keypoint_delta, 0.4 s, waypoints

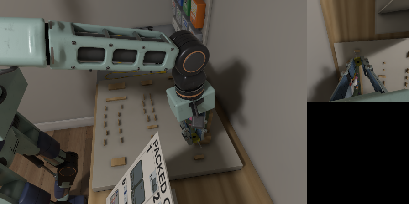R 97 497 395, 15 99 8, -93 17 -32, 23. Base. Camera 618, -2 68 73, 100 4 0

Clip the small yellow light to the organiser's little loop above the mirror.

R451502545536487463561487440 B500500500
